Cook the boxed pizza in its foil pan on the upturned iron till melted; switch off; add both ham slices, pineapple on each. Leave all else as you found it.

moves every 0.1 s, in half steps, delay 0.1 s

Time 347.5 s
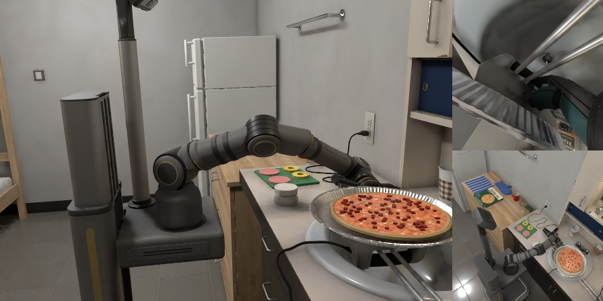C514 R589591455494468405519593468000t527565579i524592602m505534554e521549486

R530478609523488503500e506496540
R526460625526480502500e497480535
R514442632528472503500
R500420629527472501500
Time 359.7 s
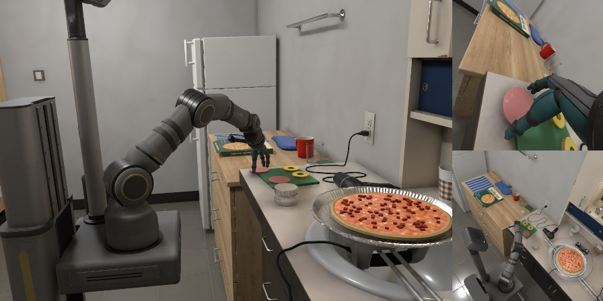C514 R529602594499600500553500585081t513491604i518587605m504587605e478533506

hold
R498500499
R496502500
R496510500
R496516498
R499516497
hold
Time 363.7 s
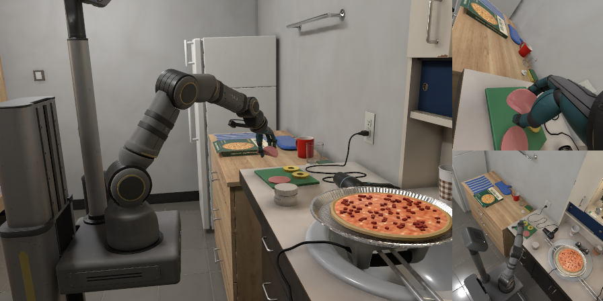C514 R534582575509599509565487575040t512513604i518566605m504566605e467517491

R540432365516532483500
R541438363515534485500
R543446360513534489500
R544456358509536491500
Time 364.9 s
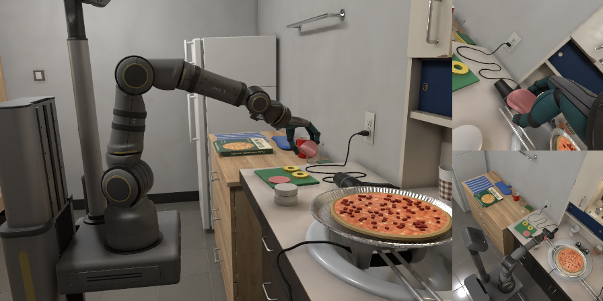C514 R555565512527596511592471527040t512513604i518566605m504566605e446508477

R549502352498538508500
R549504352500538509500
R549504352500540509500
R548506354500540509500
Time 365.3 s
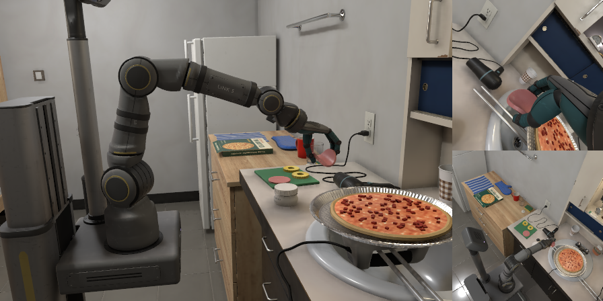C514 R562565490524597506597476509040t512513604i518566605m504566605e450509475

R548504354498540508500
R548504354498538508500
R549504352498538508500
R549506352498538508500
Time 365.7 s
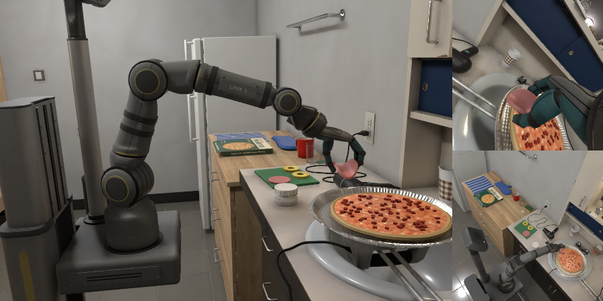C514 R570566468520598501597480489040t512513604i518566605m504566605e457511471

R548506354498538508500
R546506357498538508500
R542512375500532509500
R536520394502524510500
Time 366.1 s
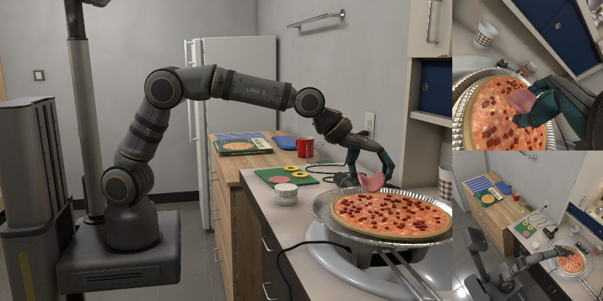C514 R577567446515599497594485470040t512513604i518566605m504566605e468516467

R528532422502516513500
R520542441505510516500
R517548455507504517500
R513550462507502517500
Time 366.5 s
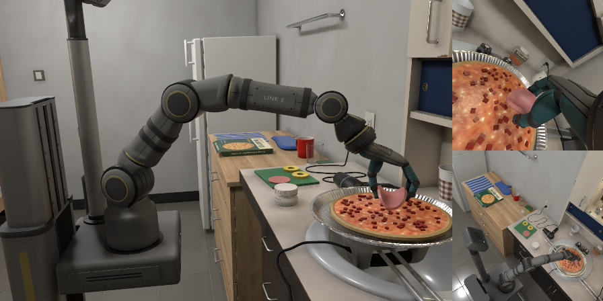C514 R581571431508600497591491460040t512513604i518566605m504566605e477524462

R510538476505500512500
hold
R503508495
hold
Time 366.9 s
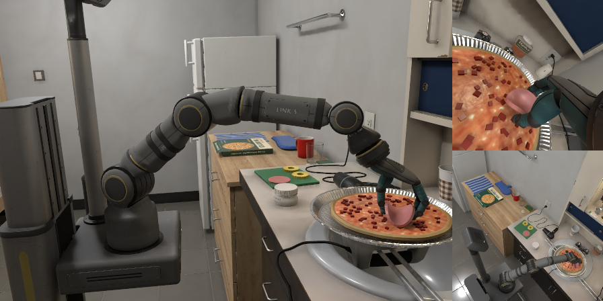C514 R583578427501600500591499459040t512513604i518566605m504566605e483530458

hold
hold
Rt500497500i500503500m500503500
Rt500492500i500508500m500508500
Rt500486500i500513500m500514500
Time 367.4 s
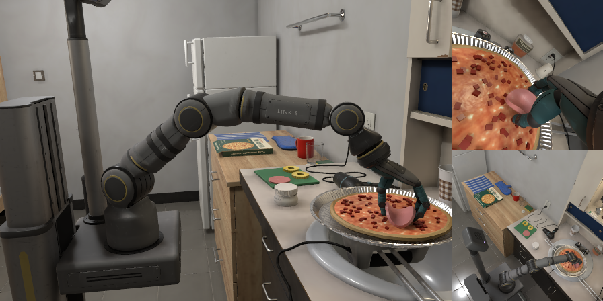C514 R583578427501600500591500459041t512513604i518566605m504566605e483530458

Rt500483500i500517500m500517500
Rt500486500i500510501m500513500
Ri500507500
hold
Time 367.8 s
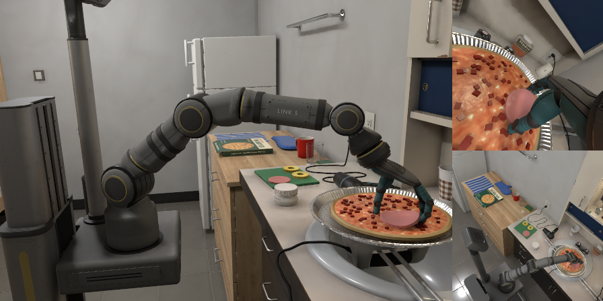C514 R583578427501600500591500459076t512495605i518584605m504583606e483530458

hold
R500496500t500498500i500503499m500503500
R500476500t501497499i500503499m500504500
R497454501i500503499
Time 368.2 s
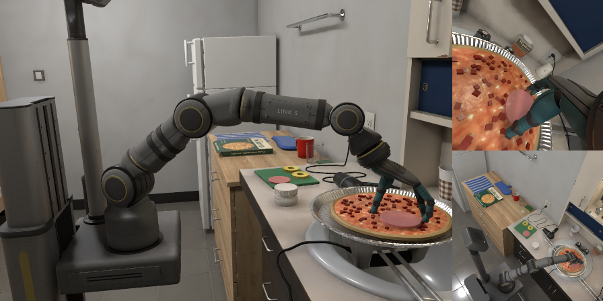C514 R583578427501600500591500459081t512492604i518586605m504586606e483530458

R491434504497504494500
R484424509491506484500
R476426515486510475500
R470432518484512467500
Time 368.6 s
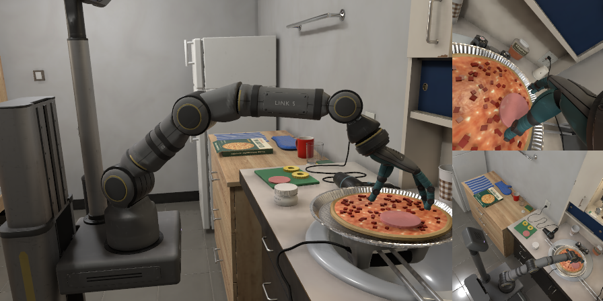C514 R582570427503600499591497458081t513489603i518589604m504589606e481528459

R470446518485512469500
R474458515487510473500
R484474509491506482500
R491486504
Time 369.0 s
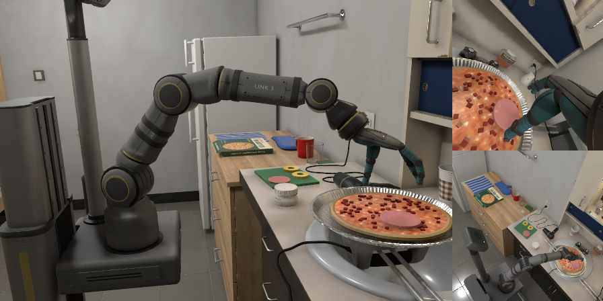C514 R579561429519598490586479453081t513489603i518589604m504589606e471518466

hold
hold
hold
hold
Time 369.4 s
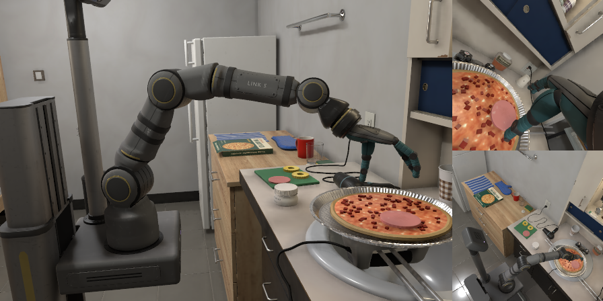C514 R577559430523597488584474453081t513489603i518589604m504589606e468516468

R494500520500494500500
R487500545500484500500
R477500581500472500500
R468498607500464500500
R463498625500456500500
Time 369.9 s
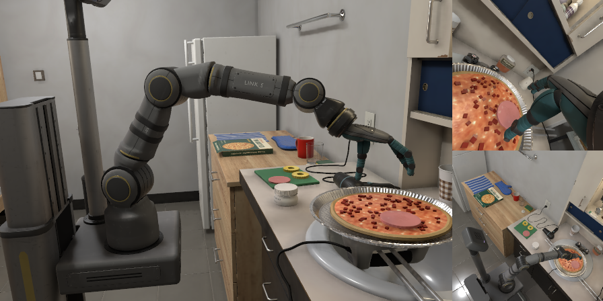C514 R576559435524597489587474458081t513489603i518589604m504589606e465515468

R459498637502452501500
R458500643502450501500
R457500645502450501500
R457500645500450500500
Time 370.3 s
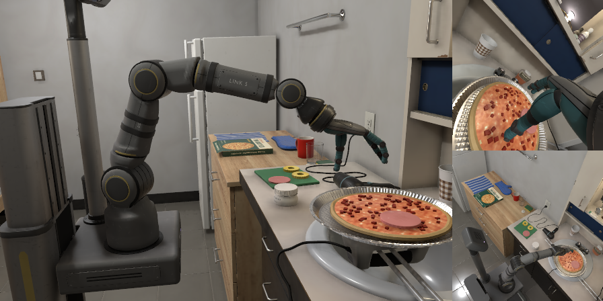C514 R570559455526597495594474479081t513489603i518589604m504589606e456511471

R458502643500450500500
R458506643500450500500
R458512643501450503500
R460518644502450501500
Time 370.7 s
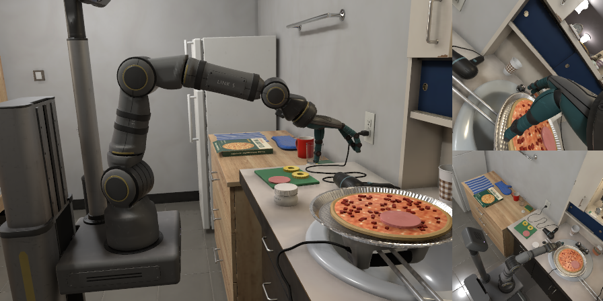C514 R564559477526596501596474505081t513489603i518589604m504589606e449509474

R461522642502450501500
R462530640500450500500
R461538638500452500500
R461544638500452500500
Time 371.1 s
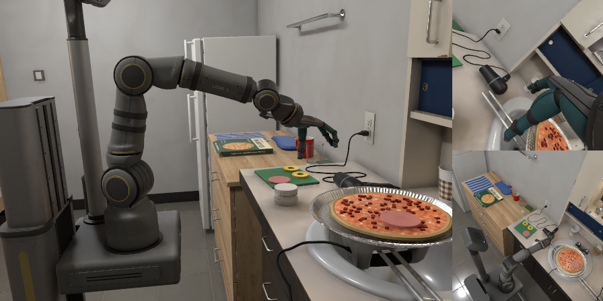C514 R558562499525597508592474529081t513489603i518589604m504589606e447508476

R462550636502452501500
R463552634502452501500
R463554634502452501500
R463554634500454500500e552514496
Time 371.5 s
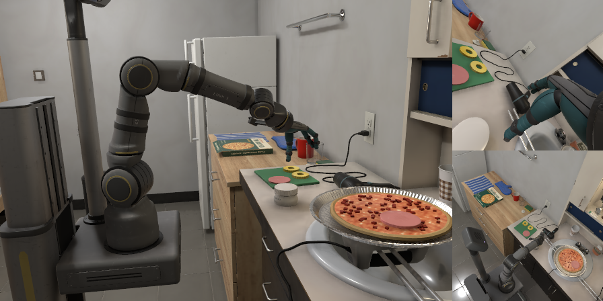C514 R552570520522597514582474551081t513489603i518589604m504589606e449509477

R463552634500454500500
R461552633500454500500
R463550630502454501500
R468544616502460501500
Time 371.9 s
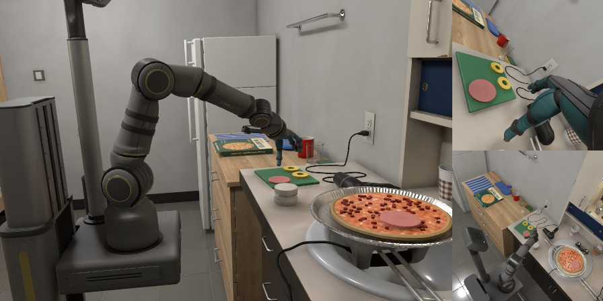C514 R546578540518597518567475570081t513489603i518589604m504589606e458511477

R473538594502466501500
R483524561
R491512534
hold
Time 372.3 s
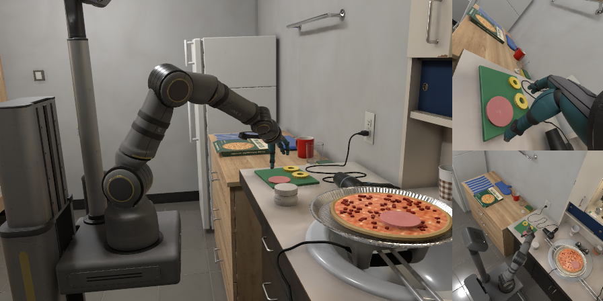C514 R541584556513597522553475581081t513489603i518589604m504589606e467515478

hold
R500500500
hold
hold
R504510502494500503500
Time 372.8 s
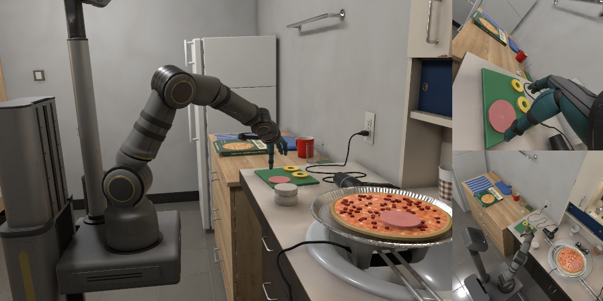C514 R540585558513597522551474582081t513489603i518589604m504589606e468516479

R508520506484498509500
R513536514474498515500
R515548519466500521500
R514558516467500519500
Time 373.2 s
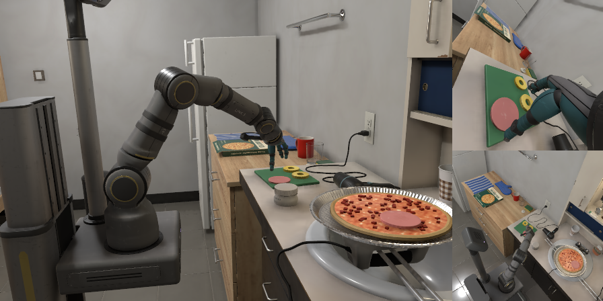C514 R541588560508599515552483584081t513489603i518589604m504589606e469517482

R511562513474502515500
R508564506482500509500
R505560503491500504500
R502544501
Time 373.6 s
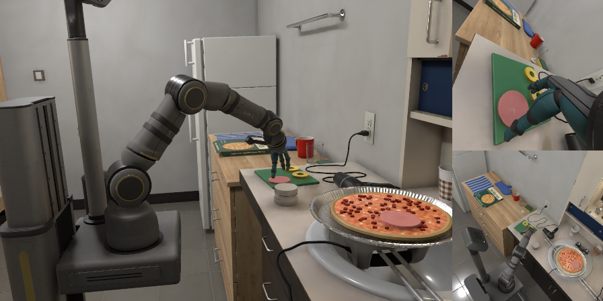C514 R543598561500600501552499585081t513489603i518589604m504589606e474522491

hold
hold
hold
hold
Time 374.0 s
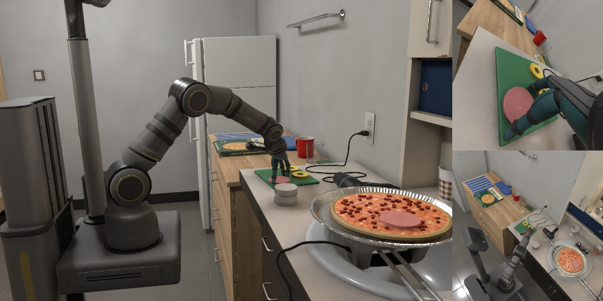C514 R543602561500600500552500585081t513489603i518589604m504589606e476524492

hold
Rt500507502i500495501m500495500
Ri500490501m500489500
Ri500494501
Rt500504500i500495500m500496500
Rm500498500
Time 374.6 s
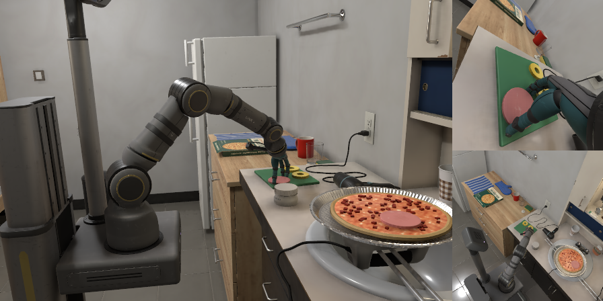C514 R543602561500600500552500585073t513495605i518581606m504581606e476524492

hold
Rt499503500
Rt500502500i500498500
Ri500497500m500499500
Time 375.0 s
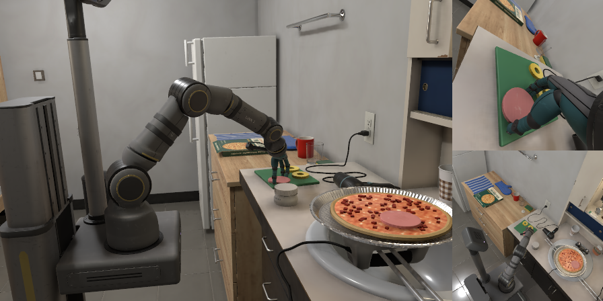C514 R543602561500600500552500585069t513498604i518579605m504579606e476524492

Rt500502500
R496500507m500498499
R491500522t500503500i500498500
R482500538m500498500
R477498551i500498500
R474498558i500498500m500498500
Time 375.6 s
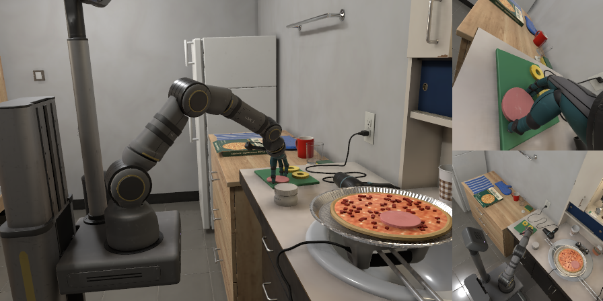C514 R542602564500600500552500585065t513499604i518577605m504577605e476524494

R473498560
R473498560
R473500560
R473500560
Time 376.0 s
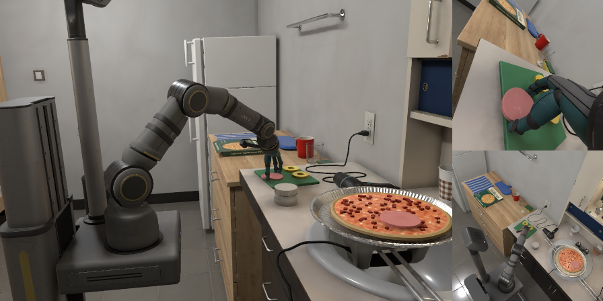C514 R538602573500600500552500585064t513500604i518576605m504576605e474525499

R473500560
R473498560
R473498560
R473498560
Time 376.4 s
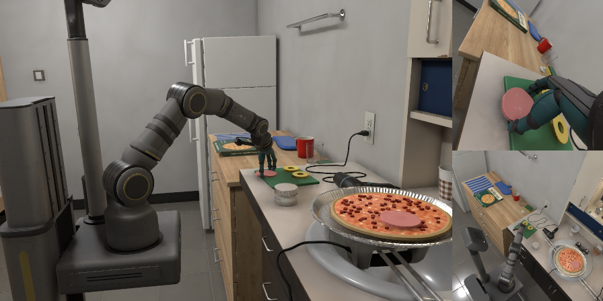C514 R534602582499600500552500585064t513500604i518576605m504576605e473527505

R474500558
R479500548
R486498531
Rt500501500i500500501m500500501
